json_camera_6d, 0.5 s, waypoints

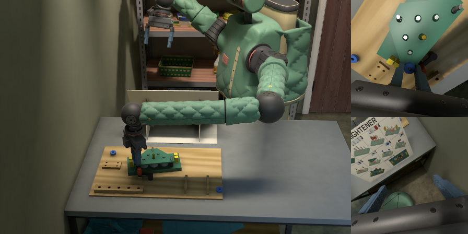R -84 -346 2091, -16 98 14, -91 -20 35, 110. L -153 166 1751, 2 85 53, 50 45 -74, 24. Base. Camera 1140, -2 -85 -53
{"right": {"position": [-0.084, -0.346, 2.091], "rotation": [-0.373, 0.076, -0.925, -0.914, -0.202, 0.352], "gripper": 0.110}, "left": {"position": [-0.153, 0.166, 1.751], "rotation": [0.869, -0.280, 0.409, 0.495, 0.453, -0.742], "gripper": 0.024}, "base": [0.000, 0.000, 0.000]}

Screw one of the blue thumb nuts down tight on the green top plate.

{"right": {"position": [-0.085, -0.346, 2.091], "rotation": [-0.373, 0.076, -0.925, -0.914, -0.201, 0.352], "gripper": 0.110}, "left": {"position": [-0.153, 0.167, 1.751], "rotation": [0.882, -0.268, 0.387, 0.470, 0.462, -0.752], "gripper": 0.039}, "base": [0.000, 0.000, 0.000]}
